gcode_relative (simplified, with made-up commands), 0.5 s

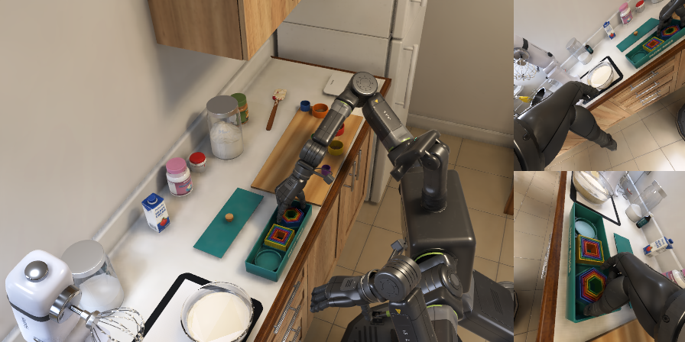R 451 -122 48, 0 0 -100, 76 65 0, 58, tips 15 -3 125, 15 97 126, 6 44 74, -10 41 63, -22 39 58. L 303 374 283, 0 0 -100, -94 34 0, 96, tips 15 12 123, 21 -106 124, 4 -106 125, -13 -107 122, -28 -104 102. Base. Camera 372 1023 1331, 11 -72 -69, -99 -10 -6

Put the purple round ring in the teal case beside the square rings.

T1 G91 G1 X-0.4 Y0.1 Z61.2 A0.0 B0.0 C0.0 S58.4
T1 M100 (ring) 0.0 -0.2 2.5
T1 M100 (little) -0.4 -0.5 1.3
T2 G91 G1 X-0.4 Y0.2 Z0.0
